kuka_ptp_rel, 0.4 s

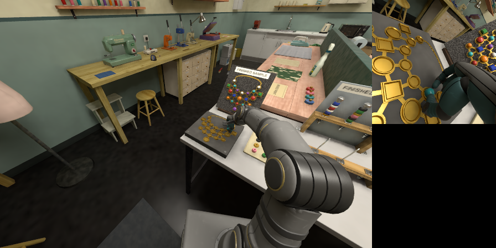R joints 9 12 7 101 7 30 -13, 561 5 38, 0 0 -100, 100 10 0, 8, tips 13 24 90, 15 51 91, 5 38 53. Torso joints 407. Base. Head 8 42. Camera 39 170 527, 73 10 -68, 14 -99 0

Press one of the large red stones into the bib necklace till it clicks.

PTP_REL {A1 -1.95, A2 -1.56, A3 -1.25, A4 -5.64, A5 -3.07, A6 7.01, A7 5.17}
GRIP(19.1)
SET_thumb({thumb_x 0.5, thumb_y -5.5, thumb_z 1.1})
SET_index({index_x -1.2, index_y 10.4, index_z 0.1})
SET_middle({middle_x 0.0, middle_y -0.3, middle_z 5.4})
